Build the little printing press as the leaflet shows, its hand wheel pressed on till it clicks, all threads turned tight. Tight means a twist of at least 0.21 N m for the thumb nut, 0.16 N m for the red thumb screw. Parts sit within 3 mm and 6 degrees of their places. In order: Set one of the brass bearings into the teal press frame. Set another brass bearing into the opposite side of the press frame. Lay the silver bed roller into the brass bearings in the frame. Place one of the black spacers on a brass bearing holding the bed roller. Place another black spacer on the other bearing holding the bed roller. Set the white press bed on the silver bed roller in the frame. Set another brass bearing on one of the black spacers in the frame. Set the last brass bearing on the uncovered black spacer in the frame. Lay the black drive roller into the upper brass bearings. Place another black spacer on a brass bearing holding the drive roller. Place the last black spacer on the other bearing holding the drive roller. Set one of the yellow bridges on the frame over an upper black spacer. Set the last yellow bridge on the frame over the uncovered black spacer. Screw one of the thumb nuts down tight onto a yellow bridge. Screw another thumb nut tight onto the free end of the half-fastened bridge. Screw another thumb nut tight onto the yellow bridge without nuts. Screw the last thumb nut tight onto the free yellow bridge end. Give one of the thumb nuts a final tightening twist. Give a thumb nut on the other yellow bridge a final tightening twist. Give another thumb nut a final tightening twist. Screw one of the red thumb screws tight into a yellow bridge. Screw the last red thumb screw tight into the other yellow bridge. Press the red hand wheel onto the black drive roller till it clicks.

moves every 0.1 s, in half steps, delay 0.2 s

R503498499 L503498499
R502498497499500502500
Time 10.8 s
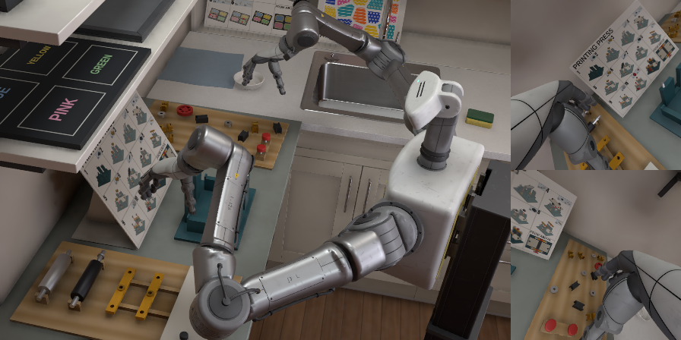C537 R529746678500600500413500549104t509490633i525612635m507613635r489613631e625729698 L472749542500600500587500451104t509510633i525388635m506387635r489387631e504740451

R500502486493500503500
R495508466485500509500e506504501
R490512444472500515500e511502502
R492512422458500518500e515504502
R495510402442502520500e521512504
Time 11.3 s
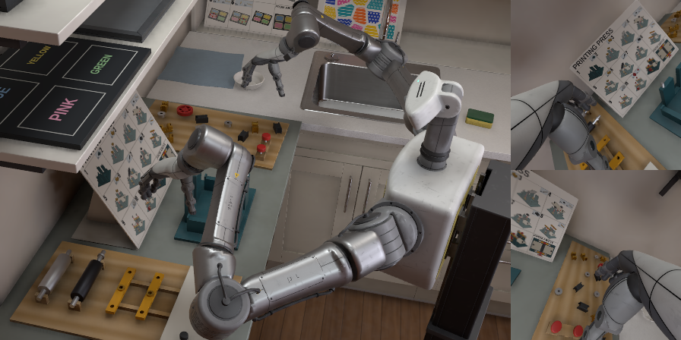C537 R528747674497600495413500548104t509490633i525612635m507613635r489613631e626730698 L472749542500600500587500451104t509510633i525388635m506387635r489387631e504740451

R501504385426508520500e530512505
R508490375411514515500e535508505
R515474375396518508500e533514504
R519456387384526500500e542514505
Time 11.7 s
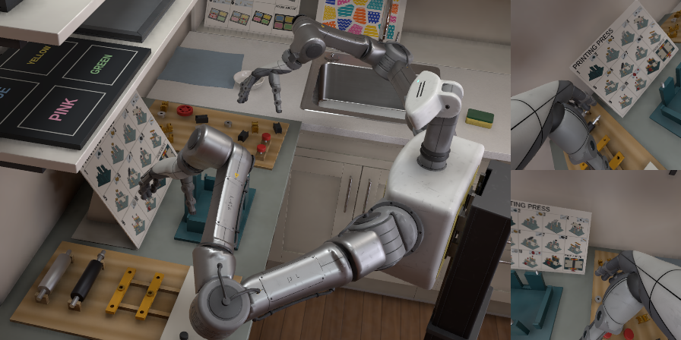C537 R526749653483589457413507549104t509490633i525612635m506613635r489613631e631730699 L472749542500600500587500451104t509510633i525388635m506387635r489387631e504740451

R520444408373532491500e543516503
R514434440367538483500e544512502
R505434477365544474500e544508502
R499448513367548468500e540512499
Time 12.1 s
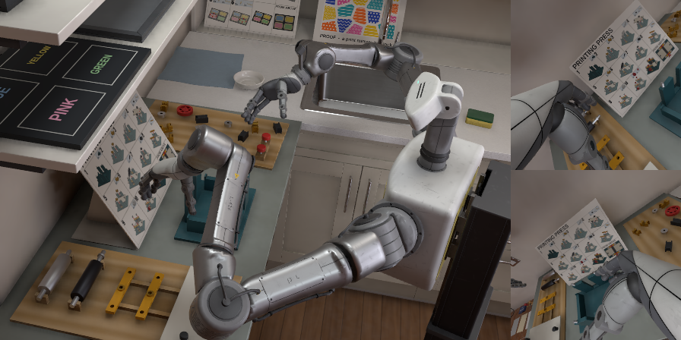C537 R528739627469532410423547543104t509490633i525612635m506613635r489613631e639732699 L472749542500600500587500451104t509510633i525388635m506387635r489387631e504741451

R493466545370550463500e539516501
R491490567377550463500e538514500
R490514579390550464500e530508498
R493532583405548466500e527504498
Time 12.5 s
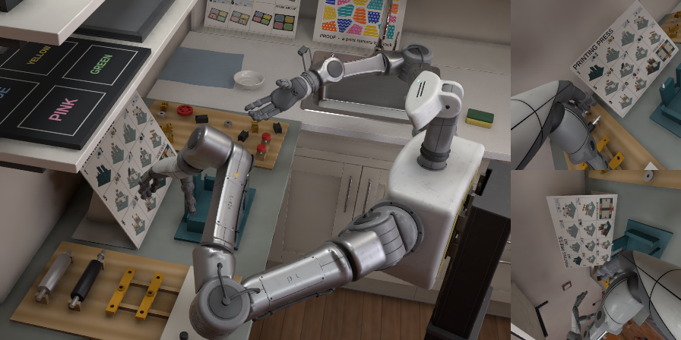C537 R527725627442466426444583506104t509490633i525612635m506613635r489613631e649732699 L472749542500600500587500451104t509510633i525388635m506387635r489387631e504740451

R502538577420542473500
R507540561437536479500
R509534546456528484500
R507522526474518488500
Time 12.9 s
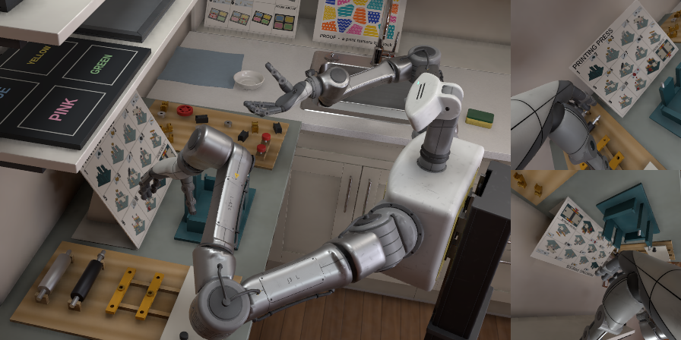C537 R524729648413451493459579453104t509490633i525612635m506613635r489613631e655733699 L472749542500600500587500451104t509510633i525388635m506387635r489387631e504741451

R505508510489508495500
hold
hold
hold
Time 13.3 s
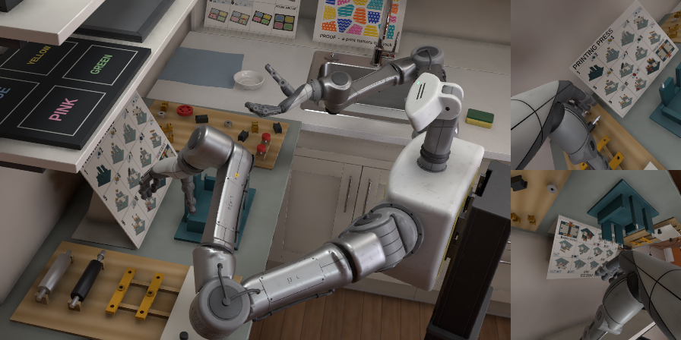C537 R524735656410460515459570442104t509490633i525612635m506613635r489613631e657733699 L472749542500600500587500451104t509510633i525388635m506387635r489387631e504741451

hold
hold
R504498498
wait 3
R500496500496502500500
R494494506483504497500
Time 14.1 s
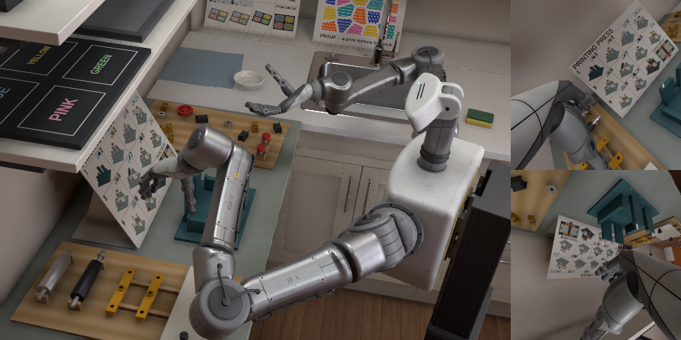C537 R525735656410459516458570442104t509490633i525612635m506613635r489613631e658733699 L472749542500600500587500451104t509510633i525388635m506387635r489387631e504741451

R485490512465510495500
R477490518446518492500
R470494521425524488500e457500504
R464502520408528485500e449502506
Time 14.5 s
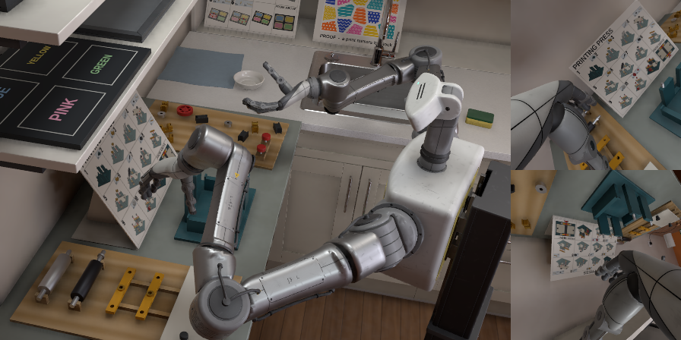C537 R522734658410466528457560433104t509490633i525612635m506613635r489613631e656733699 L472749542500600500587500451104t509510633i525388635m506387635r489387631e504741451

R461512513397532480500e439500504
R464524501388536475500e432498502
R469538485383542472500e426492498
R475546468384546467500e422488496
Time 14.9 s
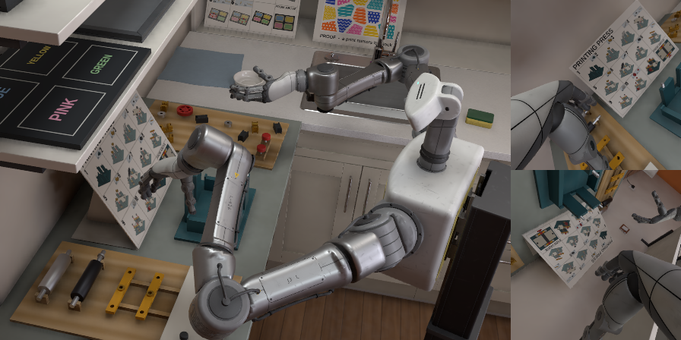C537 R514737664418509556445512417104t509490633i525612635m506613635r489613631e645733700 L472749542500600500587500451104t509510633i525388635m506387635r489387631e504741451

R486550451389548463500e421484490
R497550437398552459500e421474486
R509548430412552456500e424474483
R518540431427550459500e432474481
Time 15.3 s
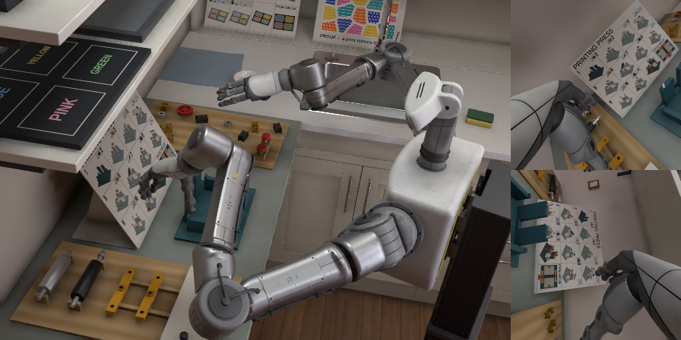C537 R510750656448573544418471451104t509490633i525612635m506613635r489613631e630730698 L472749542500600500587500451104t509510633i525388635m506387635r489387631e504740451

R524532435442548461500e441474482
R526524443456542465500e448476481
R524516454469534471500e457478482
R521512466481526478500e468484487
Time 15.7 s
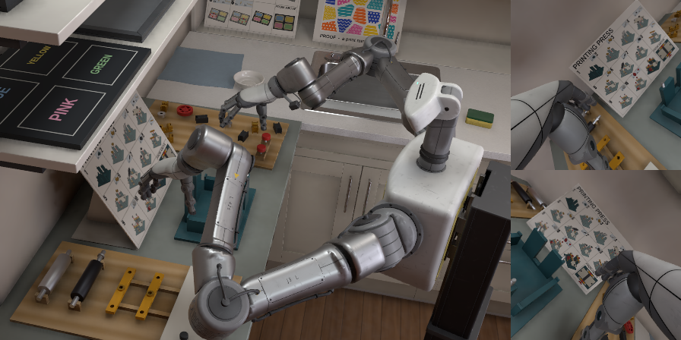C537 R515760640485598512401485498104t509490633i525612635m506613635r489613631e616725695 L472749542500600500587500451104t509510633i525388635m506387635r489387631e504741451

R514506481490514486500
R509500494496506495500
hold
hold
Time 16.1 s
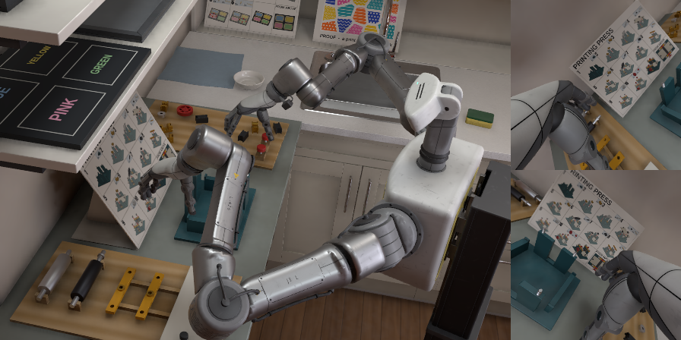C537 R519763634500600500401500516104t509490633i525612635m506613635r489613631e610721692 L472749542500600500587500451104t509510633i525388635m506387635r489387631e504741451

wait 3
L503498499
R502498501
hold
hold
R504500509t500501500i500499500m500499500r500499500
R505500522500498500500t501504501i500495501m500495500r500495500
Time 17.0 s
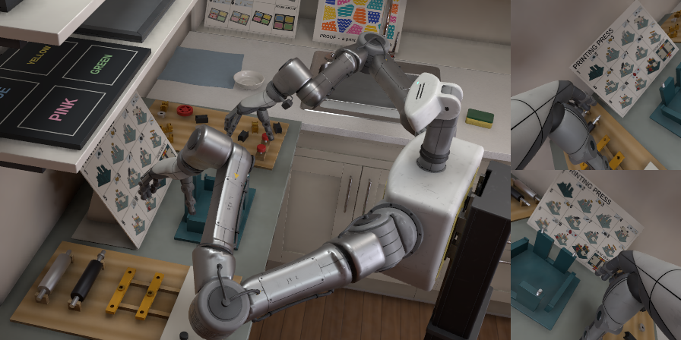C537 R519763634500600500401500516104t509490633i525612635m506613635r489613631e609721692 L472749542500600500587500451104t509510633i525388635m506387635r489387631e504741451

R507504542t501508500i500492500m500492500r500492500
R509508560500496500500t502509500i500491500m500490500r500490500
R511510573500494500500t502510500i500491500m500490500r500490500
R512512578500494500500t502510500i500491500m500489500r500490500
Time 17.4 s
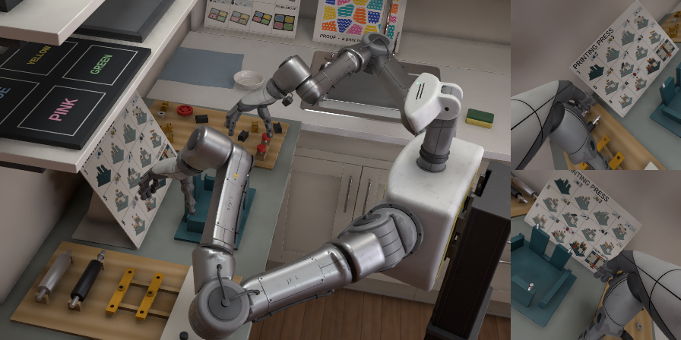C537 R520764640500600500401500515092t510497634i525604636m506606635r489606631e613722693 L472749542500600500587500451104t509510633i525388635m506387635r489387631e504741451

R511512580500494500500t502510500i500490500m500489500r500490500
R509514579500494500500t502510500i500490500m500489500r500489500
R509514579501494503500t502510500i500489500m500490500r500489500e541502507
R509516579501492503500t502511500i500489500m500490500r500489500
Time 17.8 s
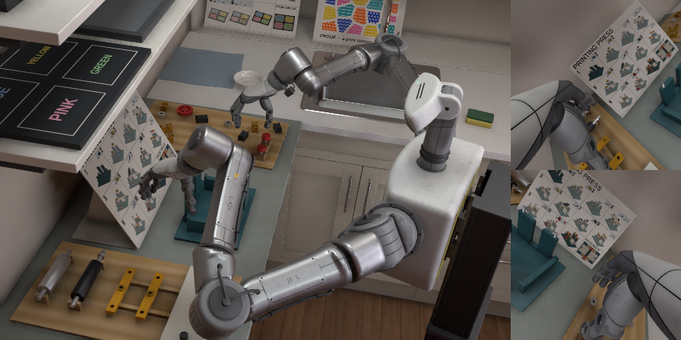C537 R521766657501600500400501510066t512509634i525592636m506592635r489593631e624723697 L472749542500600500587500451104t509510633i525388635m506387635r489387631e504741451

R512516578500492500500t502510501i500489500m500490500r500490500
R512518578500494500500t501509501i500495500m500495500r500495500
R509518579500494500500t500502500i500495500m500495500r500495500
R509518576500494500500t500503500
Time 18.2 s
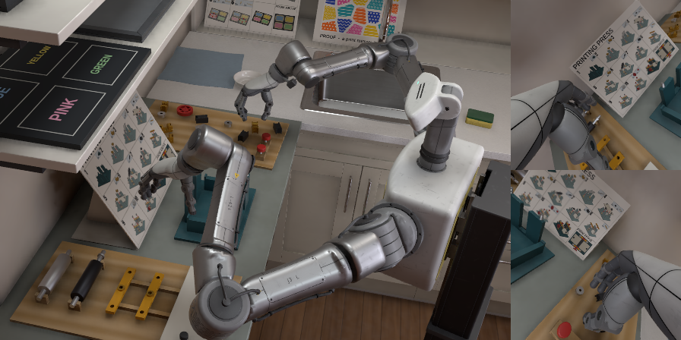C537 R523770674500600500400500504040t514522634i525578636m506579635r489579631e633724698 L472749542500600500587500451104t509510633i525388635m506387635r489387631e504741451

R509520576502494501500t500504499m500499500
R509522576502494501500t501511498i500494499m500498499
R510526575502494501500t500501500i500499500m500499500
R509532572500494500500i500501500
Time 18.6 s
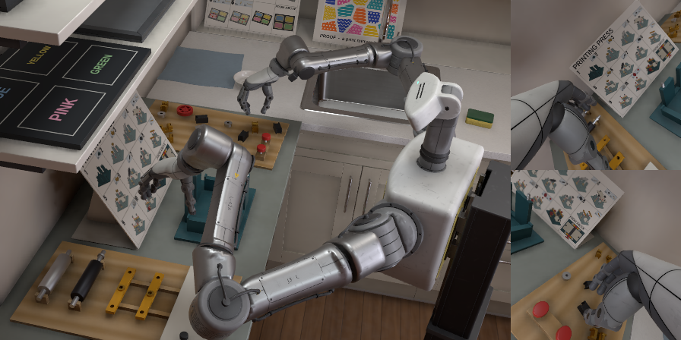C537 R524775691500600500400500499032t515528634i525574636m506576635r489575631e638726699 L472749542500600500587500451104t509510633i525388635m506387635r489387631e504741451

R509540565500496500500t499495501e497514501
R508546555502496501500
R506546539502498501500
R504544519
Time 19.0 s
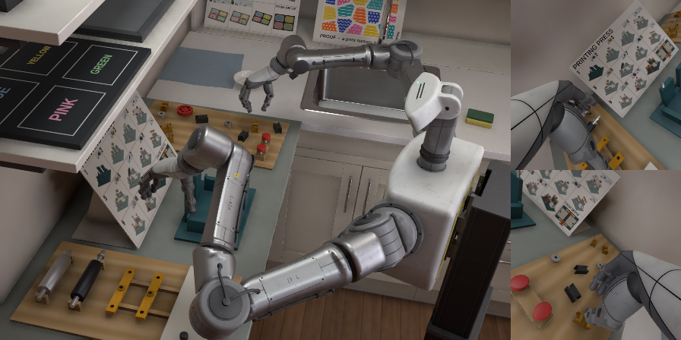C537 R526783706500600499400500495031t515527634i525574635m506575635r489575631e639729699 L472749542500600500587500451104t509510633i525388635m506387635r489387631e504741451

R503532507
R502518501
R501508498
hold
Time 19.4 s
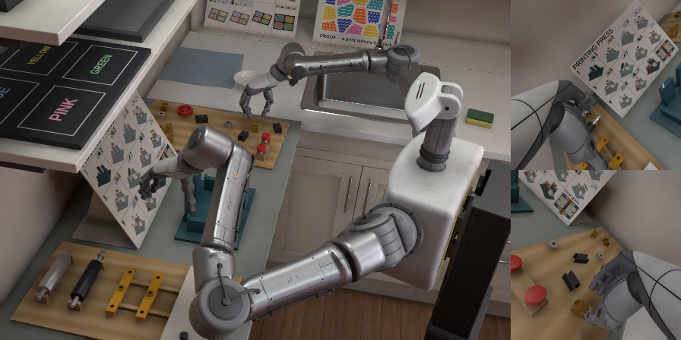C537 R526792711500600500400500494032t515527634i525574635m506575635r489575631e638733699 L472749542500600500587500451104t509510633i525388635m506387635r489387631e504741451

hold
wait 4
R502496497
hold
hold
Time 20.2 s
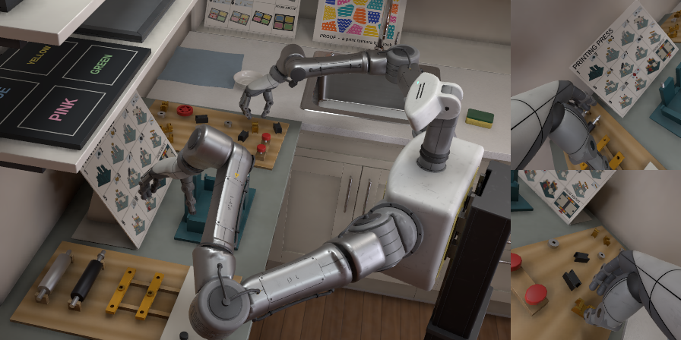C537 R526792711500600500400500494032t515527634i525574635m506575635r489575631e638733699 L472749542500600500587500451104t509510633i525388635m506387635r489387631e504741451

hold
R501508498
R500522500
R500538500
R501546498
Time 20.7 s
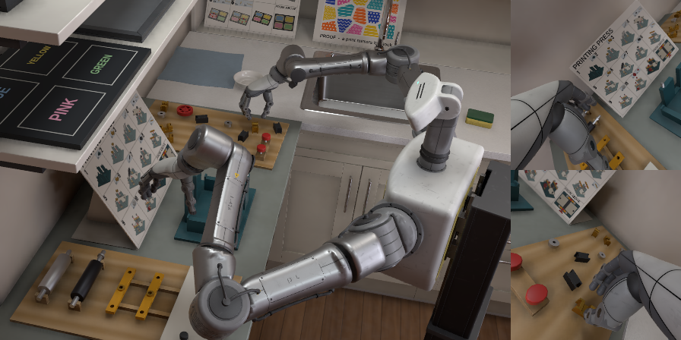C537 R526794711500600500400500494032t515527634i525574635m506575635r489575631e638733699 L472749542500600500587500451104t509510633i525388635m506387635r489387631e504741451

R501546498
R501536498
R503524499
R504514498
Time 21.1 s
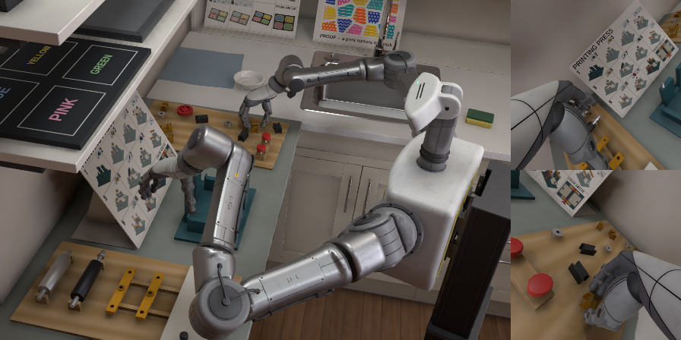C537 R526803711500600500400500494032t515527634i525574635m506575635r489575631e637738700 L472749542500600500587500451104t509510633i525388635m506387635r489387631e504741451

hold
hold
R501500498t500502500i500498500m500498500r500498500
Rt501505500i500495500m500495500r500495500
Rm500495500r500495500
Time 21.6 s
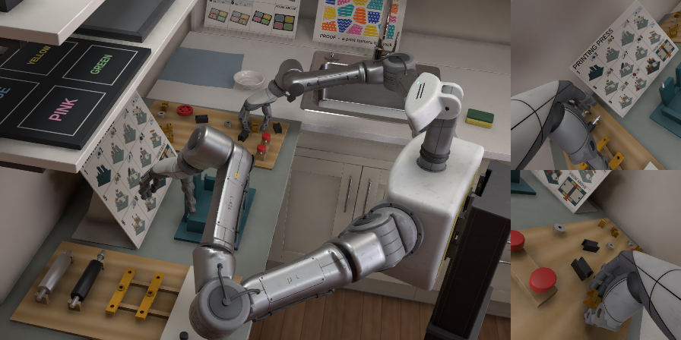C537 R526806711500600500400500494032t515527634i525574635m506575635r489575631e637740699 L472749542500600500587500451104t509510633i525388635m506387635r489387631e504741451

Rt501506500i500495500m500495500r500495500
Rt501506500i500495500m500495500r500495500
Rt501506500i500495500m500495500r500495500
Rt501508500i500494500m500495500r500495500
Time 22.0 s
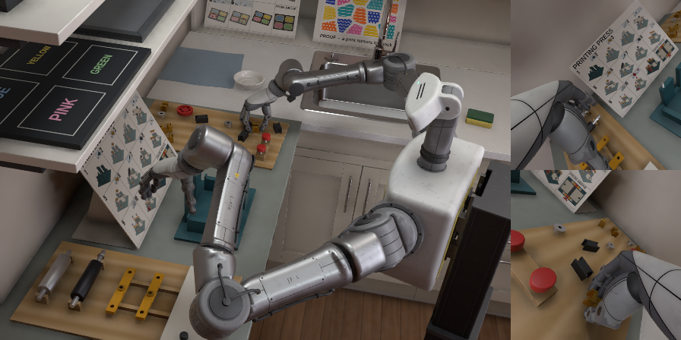C537 R526806711500600500400500494023t515529635i525568636m506569635r489569631e637740699 L472749542500600500587500451104t509510633i525388635m506387635r489387631e504741451

Rt501504499i500494500m500494500r500495500
Rt501511497i499497499m500498499r500499500
Rt502522493i498492496m500497497r500497499
Rt504533488i498487494m500495496r500496498
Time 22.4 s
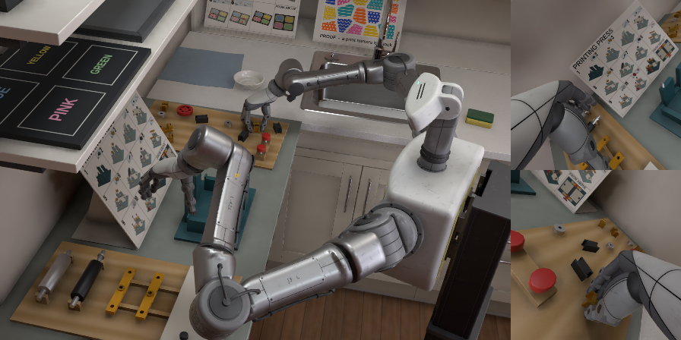C537 R526806711500600500400500494018t515530636i525564636m506564636r489564632e637740699 L472749542500600500587500451104t509510633i525388635m506387635r489387631e504741451

Rt504533488i498485494m500493497
Rt503531488i498484494m500492497
Rt503531488
Rt503531489
Rt503531489
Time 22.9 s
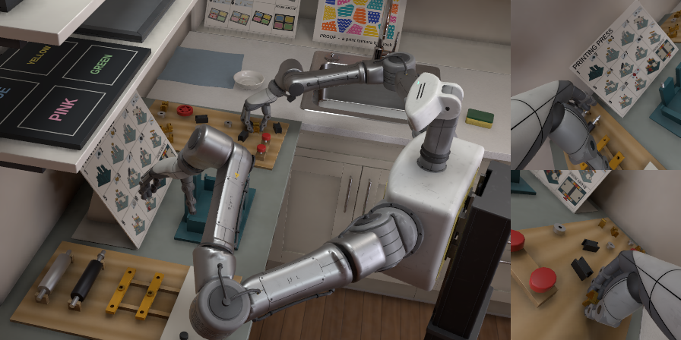C537 R526806711500600500400500494016t516532635i524564635m507564635r489564631e637740699 L472749542500600500587500451104t509510633i525388635m506387635r489387631e504741451

Rt503531489
R501498498t503531488
R501484498t503531488
R499464497t503531489e496480500 Le498500503
R497428489t503530489
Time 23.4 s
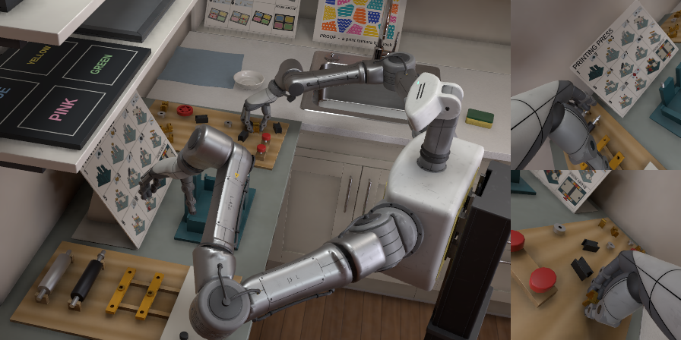C537 R526806711500600500400500494016t516533635i525564635m507564635r489564631e637740699 L472749542500600500587500451104t509510633i525388635m506387635r489387631e504741451

R493404474t503530488
R479406444501502498500t503530488
R465422417501504498500t503530488
R456442397500506500500t503530489
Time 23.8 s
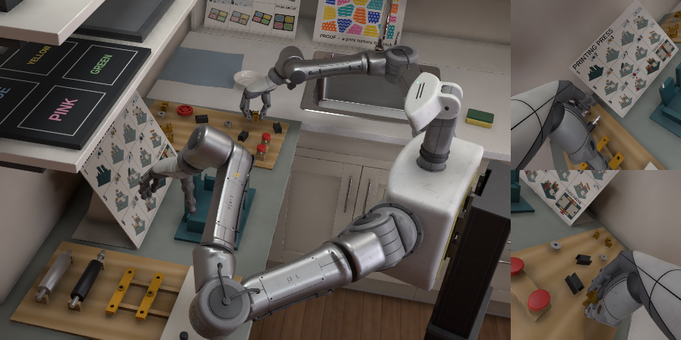C537 R524791707500600500400500495016t516533635i525564636m507565635r489564631e637733699 L472749542500600500587500451104t509510633i525388635m506387635r489387631e504740451

R452456389500508500500t503530489e446486492
R452464385500508500500t503530489
R453468383500508500500t503530488
R453474383499508502500t503530488
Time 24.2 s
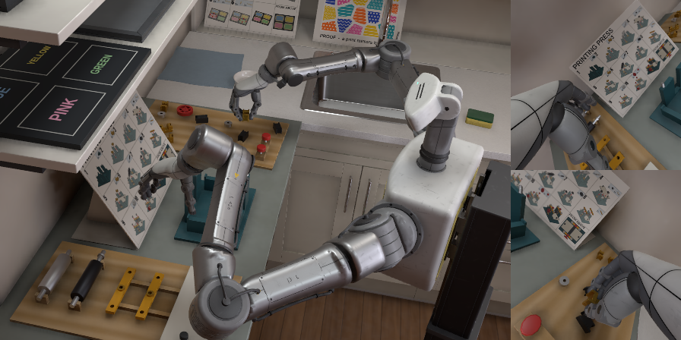C537 R515779685500600501400500500016t516533635i525565636m507565635r489564631e630729698 L472749542500600500587500451104t509510633i525388635m506387635r489387631e504741451

R452476385499508502500t503530489
R450478384500508500500t502530489
R451480382500508500500t502530489r500495498e403498463
R453482383500508500500t502530489e404494457
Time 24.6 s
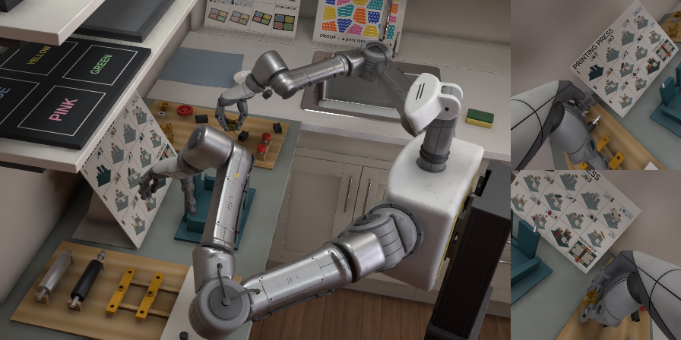C537 R504774660500600500400500506016t516533635i525565636m507565635r489564631e614729695 L472749542500600500587500451104t509510633i525388635m506387635r489387631e504740451

R453482383499508502500t502530489e404494449
R453488383499508502500t502530489e402494438
R453490383502508501500t502530489
R453496383500508500500t502530489
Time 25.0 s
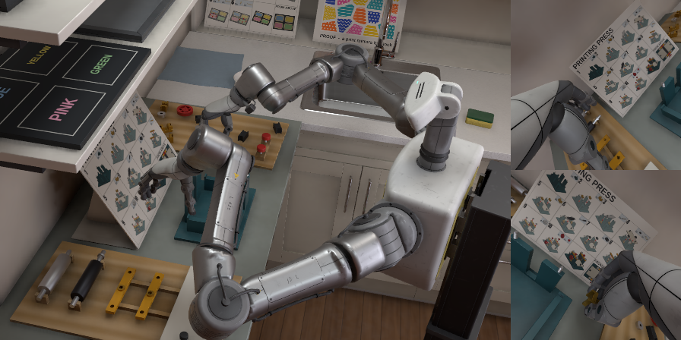C537 R493771635500600500401500513016t516533635i525565636m507565635r489564631e594728686 L472749542500600500587500452104t509510633i525388635m506387635r489387631e504740451

R454502389499506502500t502530489
R462518406501504503500t502530489
R474528429501502503500t502530489
R487530461t502530489
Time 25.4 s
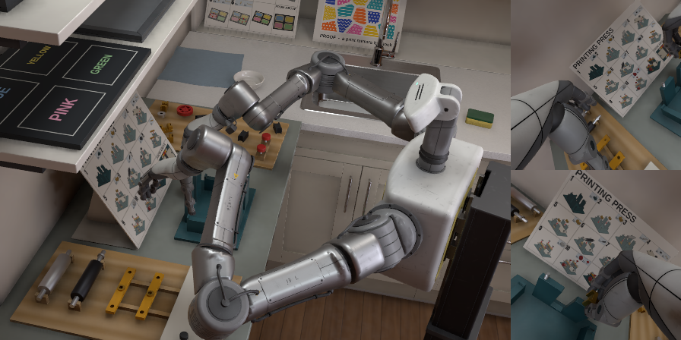C537 R482771610501600500402501518016t516533635i525565636m507565635r489564631e575727670 L472749542500600500587500451104t509510633i525388635m506387635r489387631e504741451

R497524486t502530489e486512484
R502512497500500500500t502530489
Rt502530489
R504498500t502530489
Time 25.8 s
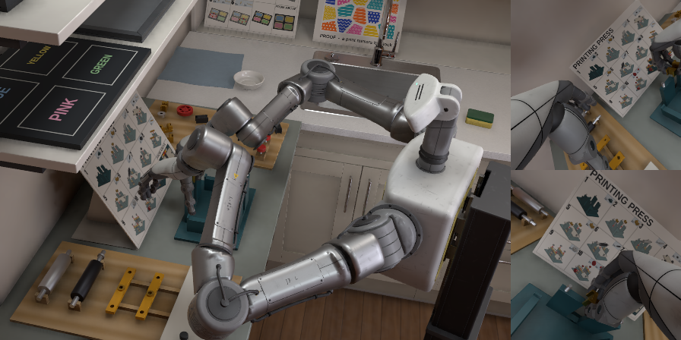C537 R479777603500600500402500519016t516533635i525565636m507565635r489564631e568731663 L472749542500600500587500451104t509510633i525388635m506387635r489387631e504741451

Rt502530489
R503498502t502530489
Rt502530489
R504498505t502530489
R504498505t502530489
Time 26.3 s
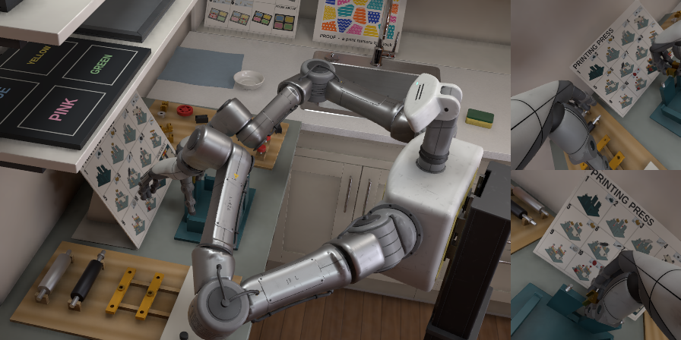C537 R479777603500600500402500519016t516533635i525565636m507565635r489564631e567731662 L472749542500600500587500451104t509510633i525388635m506387635r489387631e504741451

Rt502530489
Rt502530489
Rt502530489
Rt501530489
R503500502t501530489
R503504502499498502500t501530489m499492497
R503510502499496502500t501530489
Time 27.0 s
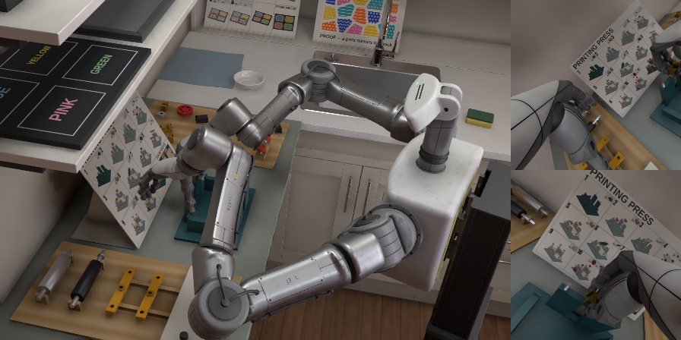C537 R479777603500600500402500519016t516533635i525565636m507565635r489564631e568731663 L472749542500600500587500451104t509510633i525388635m506387635r489387631e504741451

R502512501t501530489
R502510501t501530489
R503506502t501530489
R504502500t501530489
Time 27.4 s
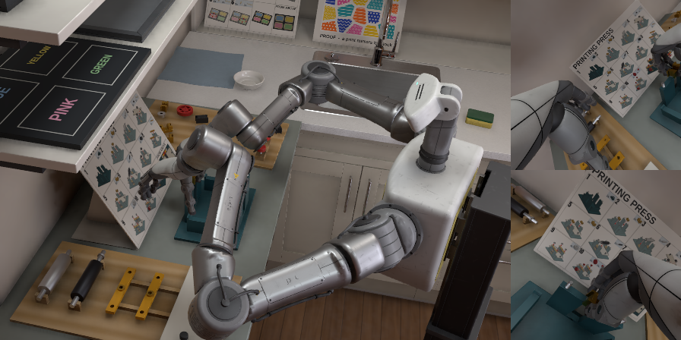C537 R479780603500600500401500517016t516533635i525565636m506565635r489564631e568733663 L472749542500600500587500451104t509510633i525388635m506387635r489387631e504741451

Rt501530489
Rt501529489
Rt501529489
Rt501529489
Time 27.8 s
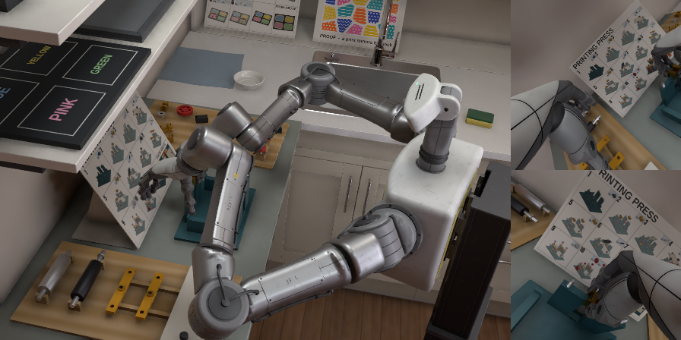C537 R479781603500600500401500517016t516533635i525564636m506564635r489564631e568734664 L472749542500600500587500451104t509510633i525388635m506387635r489387631e504741451

Rt501529489
Rt501529489
Rt501529489
Rt501529489
Rt501529489
Rt500529489
Rt500529489
R503498499t500529489
R503506499t500529489
R504516500t500529489
R504532500t500529489
R503544499t500529489
R504550500t500529489
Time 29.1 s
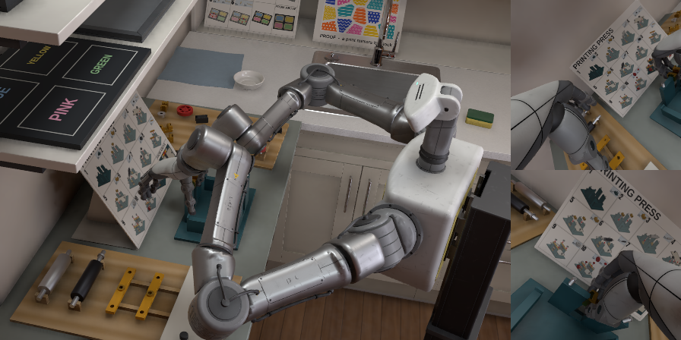C537 R479783603500600500401500517016t516533635i525564636m506564635r489564631e568735663 L472749542500600500587500451104t509510633i525388635m506387635r489387631e504741451

R504550500t500529489
R504548500t500529489e499526497
R503542499t500529489e497526493
R504532500t500529489e497526493
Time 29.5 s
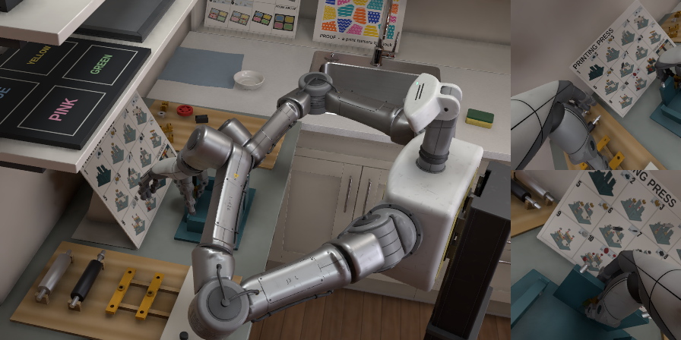C537 R479795603500600500401500517016t516533635i525564636m506565635r489564631e568742663 L472749542500600500587500451104t509510633i525388635m506387635r489387631e504741451

R504524500t500529489e501518498
R504516500t500529489
R502510501t499522492i499488495m500494497r500496499
Rt500508498i500496499m500498499r500499500
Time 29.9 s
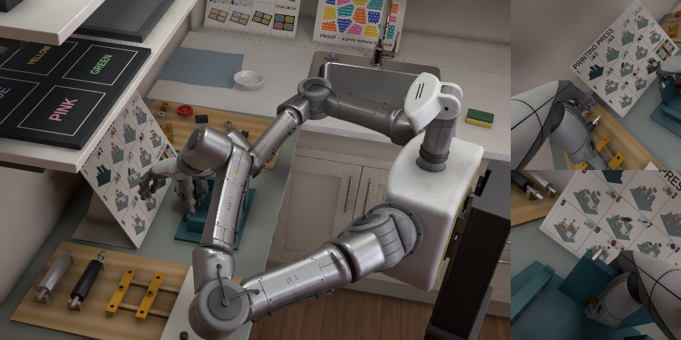C537 R479802603500600500401500517016t516533635i525564636m506565635r489564631e568746663 L472749542500600500587500451104t509510633i525388635m506387635r489387631e504740451

Rt500499500i500501500m500501500r500501500
hold
Ri499501500m500501500r500501500
Rt500500499i500501500m500501500r500501500
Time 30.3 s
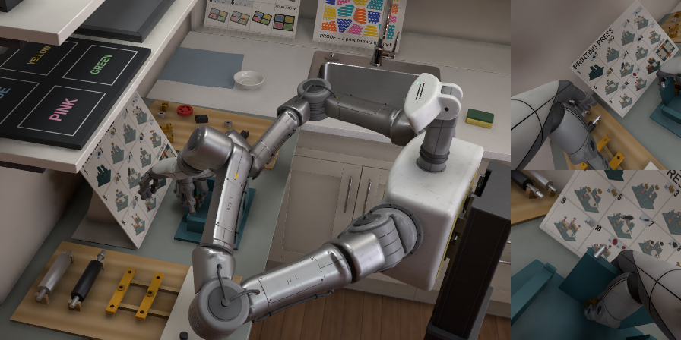C537 R479803603500600500401500517019t515531635i525566636m507566635r489565632e568747663 L472749542500600500587500451104t509510633i525388635m506387635r489387631e504740451

R504498500t500498500i500503500m500503500r500503500
Rt499495500i500507500m500506500r500508500
Rt500497500i500505500r500507500
Rt500500499
Rt500502500
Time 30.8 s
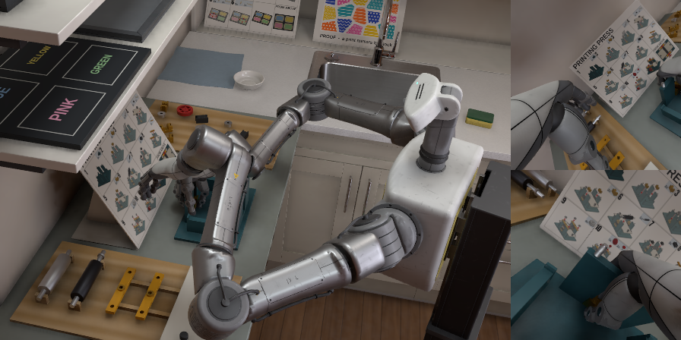C537 R479803603500600500401500517025t515528635i525570636m507569635r489569632e568747663 L472749542500600500587500451104t509510633i525388635m506387635r489387631e504740451

hold
hold
R502484501 L504510500
R502466501 L504526500
R504440500 L504544500
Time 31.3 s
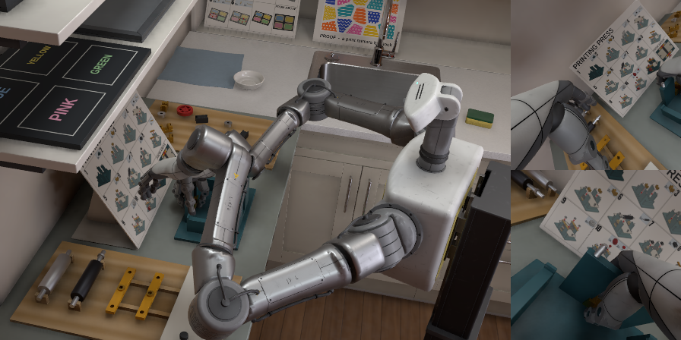C537 R479803603500600500401500517028t515528635i525572636m507572635r489573632e568747663 L472749542500600500587500451104t509510633i525388635m506387635r489387631e504740451

R504416500 L503552499
R502396501e497436501 L503544499
R503390499e498428496 L504528500
R504402500 L503512502
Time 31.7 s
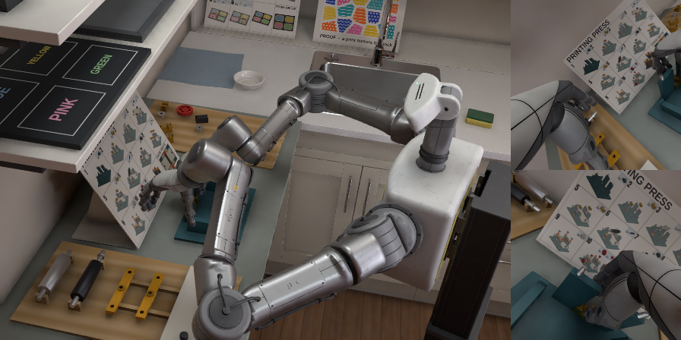C537 R479791603499600500401499517028t515529635i525572636m507572635r489573632e568741664 L472758542500600500587500451104t509510633i525388635m506387635r489387631e506745449

R503420502 L503502502
R502446501
R503466499
R503484499
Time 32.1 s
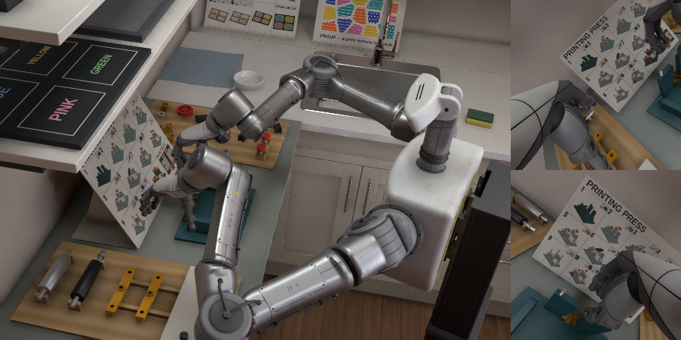C537 R479769603499600500401500517028t515529635i525572636m507572635r489574632e568728663 L472762542500600500587500451104t509510633i525388635m506387635r489387631e506747448

R503494502
hold
hold
hold
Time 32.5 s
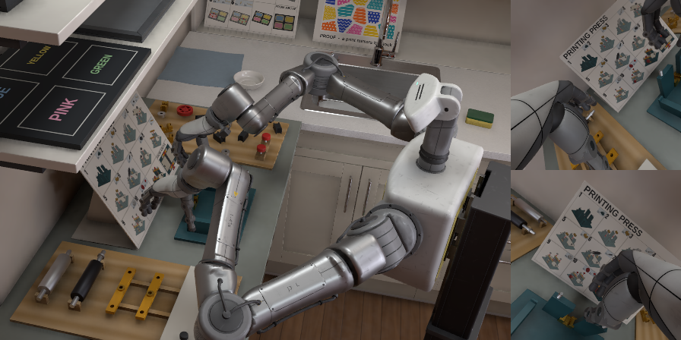C537 R479767603500600500401500517028t515529635i525572636m507572635r489574632e568725663 L472762542500600500587500451104t509510633i525388635m506387635r489387631e506747448

hold
L506496501
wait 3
B502497503
B508490510
